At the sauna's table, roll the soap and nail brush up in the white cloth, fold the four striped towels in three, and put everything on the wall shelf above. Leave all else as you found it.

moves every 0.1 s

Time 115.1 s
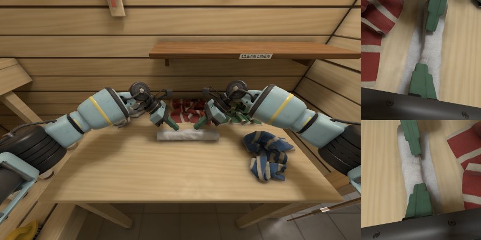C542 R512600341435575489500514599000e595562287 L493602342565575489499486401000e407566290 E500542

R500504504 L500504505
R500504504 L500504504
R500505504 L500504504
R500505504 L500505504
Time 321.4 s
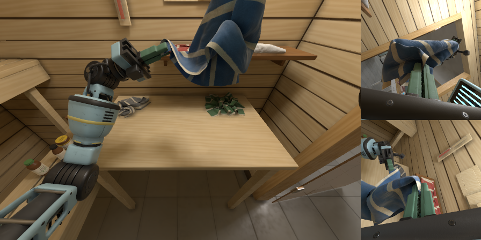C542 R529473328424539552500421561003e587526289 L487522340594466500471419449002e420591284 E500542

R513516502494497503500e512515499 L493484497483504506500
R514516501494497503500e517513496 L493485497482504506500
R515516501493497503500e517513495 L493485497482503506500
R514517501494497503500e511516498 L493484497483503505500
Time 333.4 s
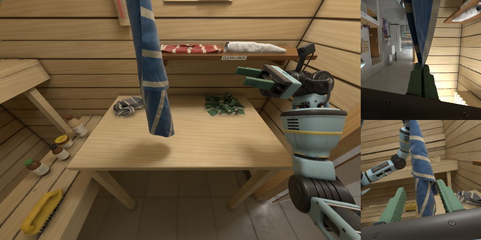C542 R536537333401486500500495600056e588596275 L475480333597525506500479598002e400526287 E500542

hold
hold
hold
hold
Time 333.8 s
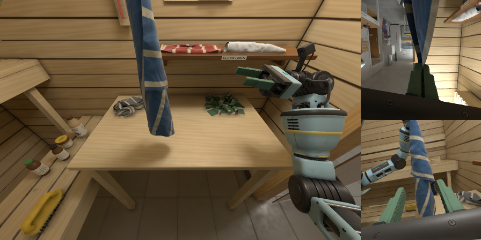C542 R536537333401486500500495600056e588596275 L475480333597525506500479598002e400526287 E500542

hold
hold
hold
hold
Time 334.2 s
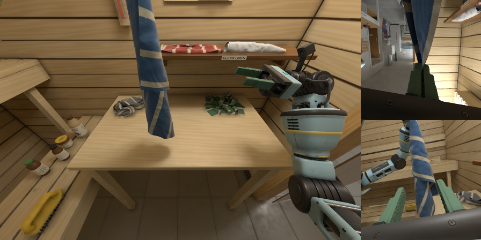C542 R536537333401486500500495600056e588596275 L475480333597525506500479598002e400526287 E500542

hold
hold
hold
hold
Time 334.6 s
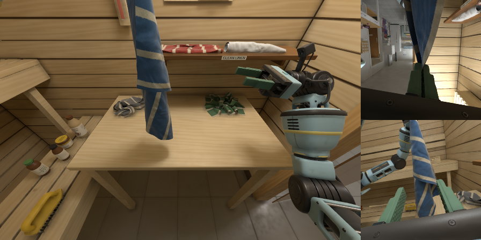C542 R536537333401486500500495600056e588596275 L475480333597525506500479598002e400526287 E500542

hold
hold
hold
hold
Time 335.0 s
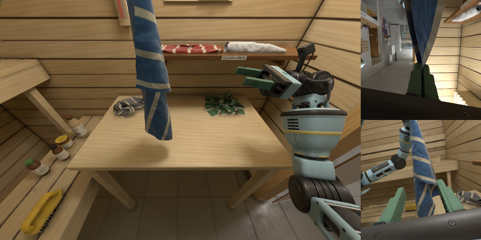C542 R536537333401486500500495600056e588596275 L475480333597525506500479598002e400526287 E500542

hold
hold
hold
hold
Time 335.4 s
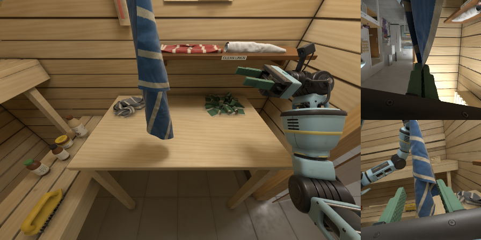C542 R536537333401486500500495600056e588596275 L475480333597525506500479598002e400526287 E500542

hold
hold
hold
hold
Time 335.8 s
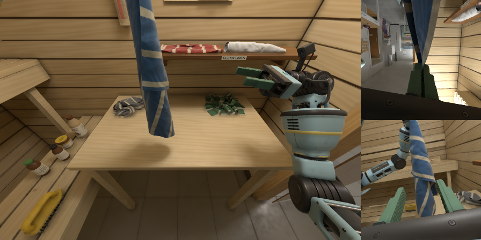C542 R536537333401486500500495600056e588596275 L475480333597525506500479598002e400526287 E500542

hold
hold
hold
hold
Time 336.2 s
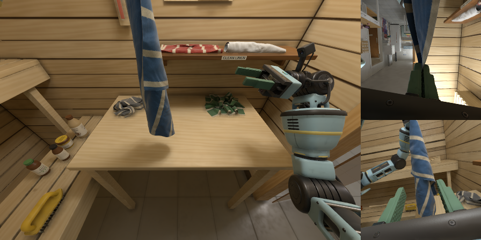C542 R536537333401486500500495600056e588596275 L475480333597525506500479598002e400526287 E500542

hold
hold
hold
hold
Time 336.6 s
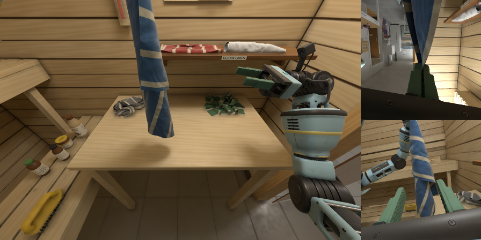C542 R536537333401486500500495600056e588596275 L475480333597525506500479598002e400526287 E500542

hold
hold
hold
hold
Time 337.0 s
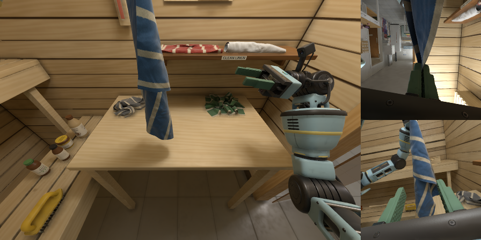C542 R536537333401486500500495600056e588596275 L475480333597525506500479598002e400526287 E500542

hold
hold
hold
hold
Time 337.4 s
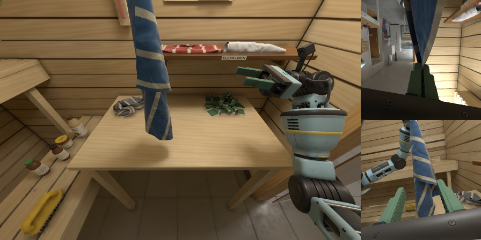C542 R536537333401486500500495600056e588596275 L475480333597525506500479598002e400526287 E500542

R500501500 L498501509
R500502500499501500500 L495502519500499501500
R501504500499502500500 L493504530500497502500
R501506499499503500500 L492506536500496502500
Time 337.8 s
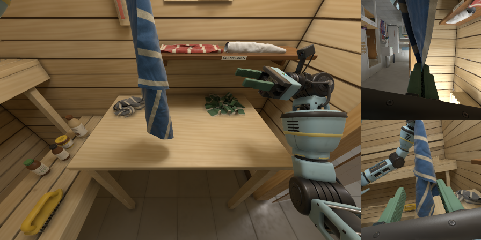C542 R537539333401486502502496600056e588597274 L473481342596527508498479598002e404524288 E500542

R500508498498503499500 L492509536500496501500
R500509497498503499500 L493512533500496501500
R500509497498503499500 L494514527500495502500
R500511496498503500500 L495515522500495502500
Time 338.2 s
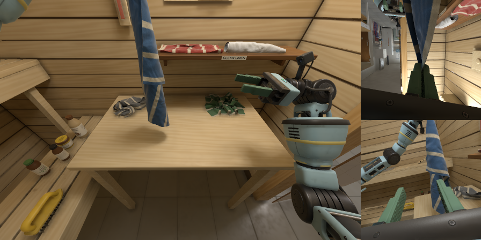C542 R537543331401487507507499600056e589601271 L470487355595529514493479597002e410520288 E500542

R500511495499503500500 L497517515500496502500
R500512494499504499500 L498520510499496502500
R499514493499505498500e500513485 L499526507499495501500
R497516491499506498497 L499531505500495501500
